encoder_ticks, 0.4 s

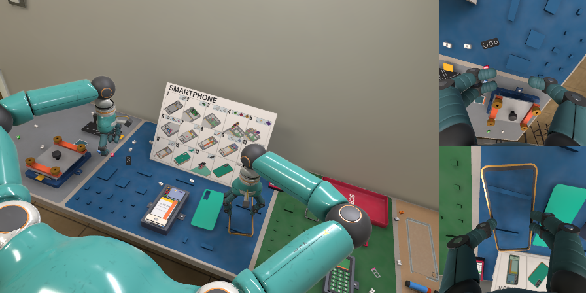R joints 119 68 -86 106 100 -81 -44, 508 -174 60, 1 1 -100, -28 96 1, 55, tips 0 -36 145, 12 36 147, -12 36 147. L joints 115 81 -80 92 104 -93 52, 537 323 108, -4 1 -100, -96 -27 4, 47, tips 0 33 130, 12 -32 131, -12 -32 131. Torso joints 381. Base. Camera -161 -262 881, 73 20 -65, 34 -94 9
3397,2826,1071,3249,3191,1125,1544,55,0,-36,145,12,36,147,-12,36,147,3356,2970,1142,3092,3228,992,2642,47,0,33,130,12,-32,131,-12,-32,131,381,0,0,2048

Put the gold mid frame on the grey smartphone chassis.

3464,2733,1075,3253,3228,1111,1705,40,0,-27,144,12,29,146,-12,29,146,3365,2973,1146,3093,3230,985,2643,48,0,33,130,12,-32,131,-12,-32,131,377,0,0,2048
